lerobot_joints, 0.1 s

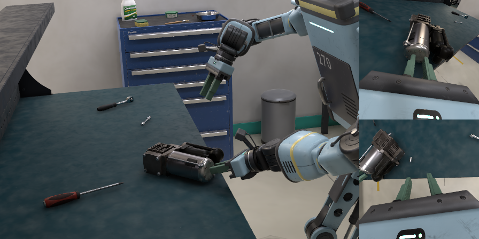R joints 76 57 -64 135 -130 86 60, 442 -219 177, 50 9 -86, 18 -98 1, 40. L joints 69 48 -94 113 156 27 84, 476 85 48, 67 -63 -40, -69 -72 -2, 20. Torso joints 468. Base. Camera 744 1412 697, -12 -93 -34, -99 14 -5
{"right_j1.pos": 75.8, "right_j2.pos": 57.2, "right_j3.pos": -63.8, "right_j4.pos": 134.9, "right_j5.pos": -130.4, "right_j6.pos": 85.8, "right_j7.pos": 60.2, "right_grip.pos": 36, "left_j1.pos": 68.7, "left_j2.pos": 48.1, "left_j3.pos": -93.9, "left_j4.pos": 112.5, "left_j5.pos": 156.2, "left_j6.pos": 27.2, "left_j7.pos": 84.3, "left_grip.pos": 18, "t1.pos": 467.7, "forward.pos": 0.0, "left.pos": 0.0, "turn_left.pos": 0.0}

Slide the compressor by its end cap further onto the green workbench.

{"right_j1.pos": 75.8, "right_j2.pos": 57.2, "right_j3.pos": -63.8, "right_j4.pos": 134.9, "right_j5.pos": -130.5, "right_j6.pos": 85.8, "right_j7.pos": 60.2, "right_grip.pos": 36, "left_j1.pos": 69.1, "left_j2.pos": 53.0, "left_j3.pos": -93.8, "left_j4.pos": 118.7, "left_j5.pos": 156.7, "left_j6.pos": 28.0, "left_j7.pos": 83.8, "left_grip.pos": 52, "t1.pos": 467.7, "forward.pos": -0.1, "left.pos": 0.1, "turn_left.pos": 0.0}
